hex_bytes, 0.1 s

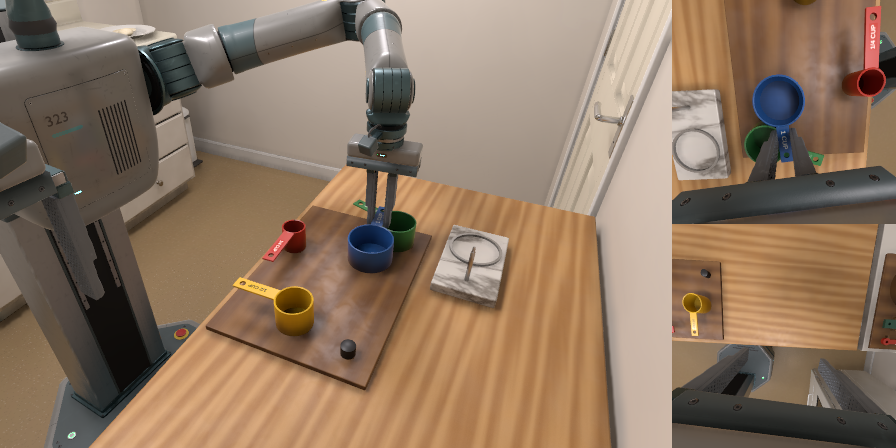R -278 312 270, 0 100 0, -48 0 -87, 128. L 92 502 729, 0 100 0, -95 0 31, 21. Camera 568, 1 58 82, 100 -1 0

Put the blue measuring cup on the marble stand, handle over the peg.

8057FE8028008008000008087EE728800800800FFF
